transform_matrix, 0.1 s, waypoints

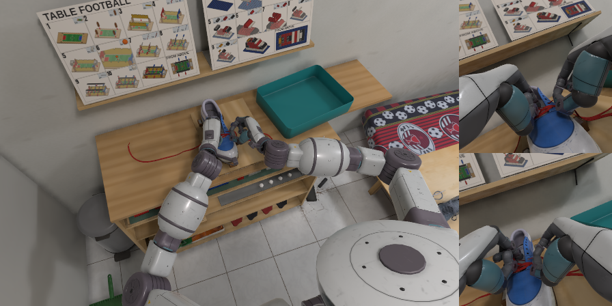R 850 -2 867, 53 61 -59, 83 -51 22, 0, tips 24 49 134, 28 64 136, 9 56 78. L 878 46 872, 56 -33 -76, -76 17 -63, 0, tips 29 -55 100, 26 -60 154, 8 -55 93. Base. Camera 176 271 1826, 51 -20 -84, -37 -93 0
right matrix: 0.169 0.832 0.529 0.850 0.605 -0.511 0.610 -0.002 0.778 0.218 -0.590 0.867; gripper: 0.000; thumb: 0.024 0.049 0.134; index: 0.028 0.064 0.136; middle: 0.009 0.056 0.078
left matrix: -0.338 -0.755 0.561 0.878 -0.929 0.174 -0.326 0.046 0.148 -0.632 -0.761 0.872; gripper: 0.000; thumb: 0.029 -0.055 0.100; index: 0.026 -0.060 0.154; middle: 0.008 -0.055 0.093
base: 0.000 0.000 0.000

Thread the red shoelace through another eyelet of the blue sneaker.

right matrix: 0.169 0.830 0.531 0.851 0.613 -0.510 0.603 -0.002 0.772 0.224 -0.595 0.867; thumb: 0.025 0.059 0.128; index: 0.029 0.055 0.130; middle: 0.009 0.055 0.079
left matrix: -0.332 -0.759 0.561 0.878 -0.931 0.168 -0.324 0.046 0.152 -0.630 -0.762 0.872; thumb: 0.030 -0.055 0.100
